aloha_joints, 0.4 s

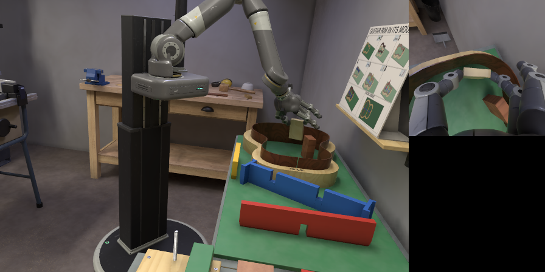R joints -67 43 -30 122 -49 -56 121, 415 479 993, 7 69 -72, 95 18 26, 56, tips 0 -42 176, 30 94 176, 0 37 178, -30 94 176. Torso joints 884. Base. Camera 1114 -776 1346, -68 66 -32, 68 73 7
[-1.174, 0.751, -0.527, 2.124, -0.861, -0.971, 2.112, 0.37, 0.000, -0.042, 0.176, 0.030, 0.094, 0.176, 0.000, 0.037, 0.178, -0.030, 0.094, 0.176, 0.884, 0.000, 0.000, 0.000]

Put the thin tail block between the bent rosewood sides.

[-1.171, 0.811, -0.535, 2.016, -1.118, -1.064, 2.167, 0.26, 0.000, -0.026, 0.173, 0.030, 0.094, 0.176, 0.000, 0.014, 0.172, -0.030, 0.094, 0.176, 0.883, 0.000, 0.000, 0.000]
